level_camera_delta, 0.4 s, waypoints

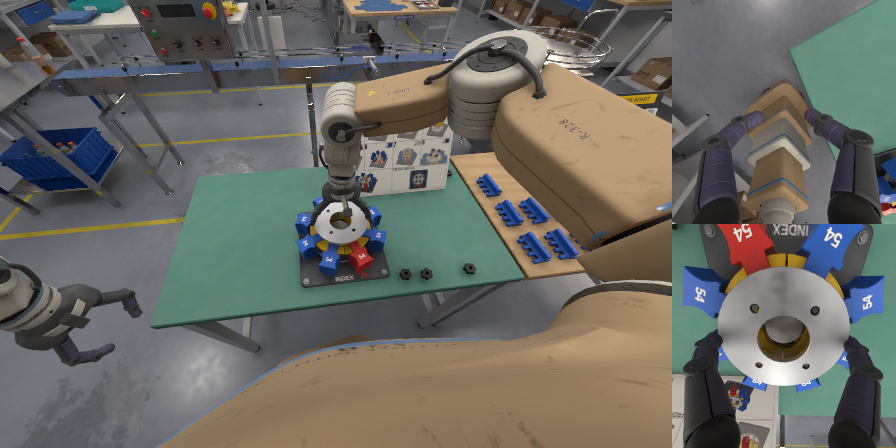R 14 502 372, 0 100 0, -99 0 -13, 126, tips 0 -79 143, 0 78 144. L -410 467 83, 0 100 0, 29 0 96, 47, tips 0 32 146, 0 -32 146. Base. Head -17 54. Camera 619, 0 82 58, 100 0 0

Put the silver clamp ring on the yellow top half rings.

R500511500500500500499t500523507i500467508 L500500500500500500501t500500500 E501500
